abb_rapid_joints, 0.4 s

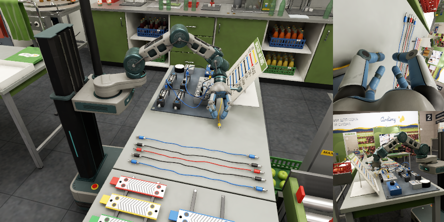R joints -25 15 53 77 67 33 93, 667 -125 917, 5 -78 -63, -67 -49 56, 35, tips 0 -27 157, 27 0 158, 0 27 157, -27 0 157. Torso joints 567. Base. Camera 572 -1043 1584, -14 80 -59, 99 17 -1
MoveAbsJ [-24.9,15.0,52.9,76.9,66.6,32.6,93.5], vmax, fine, tool0;
g_MoveTo 34.9;
Set_thumb [0.0,-26.7,157.1];
Set_index [27.3,0.0,157.6];
Set_middle [0.0,27.2,157.4];
Set_ring [-26.8,0.0,157.3];
Set_torso [567.4];
Set_base [0.0,0.0,0.0];

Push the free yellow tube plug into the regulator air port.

MoveAbsJ [-23.3,14.6,58.1,73.9,63.7,31.7,96.2], vmax, fine, tool0;
g_MoveTo 33.3;
Set_thumb [0.0,-24.7,157.1];
Set_index [24.7,0.0,157.6];
Set_middle [0.0,24.6,157.3];
Set_ring [-24.8,0.0,157.3];
